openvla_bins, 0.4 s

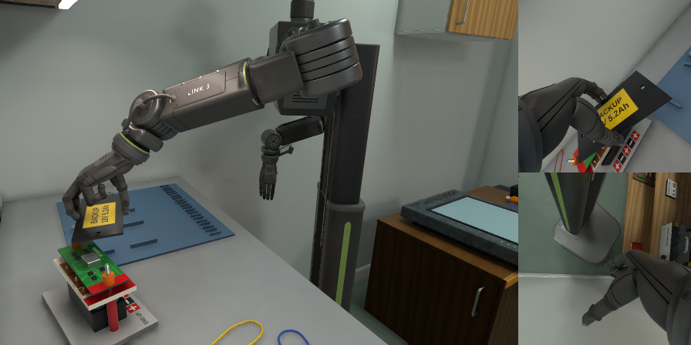R 48 58 1385, -1 57 82, -8 82 -57, 81, tips 13 -10 103, 18 89 104, 3 90 105, -11 90 102, -24 88 86. L -285 69 629, -8 95 29, 93 -3 36, 66, tips 12 2 104, 20 -76 105, 5 -78 105, -8 -35 47, -18 -35 43. Base. Camera 1285, 3 -95 -31

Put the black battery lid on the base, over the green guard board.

128 128 128 128 128 128 255 128 128 128 128 128 128 128 128 128 128 128 128 128 128 128 137 142 92 126 75 116 162 128 128 128 128 128 128 128 128 128 128 128 128 128 128 128 128 128 128
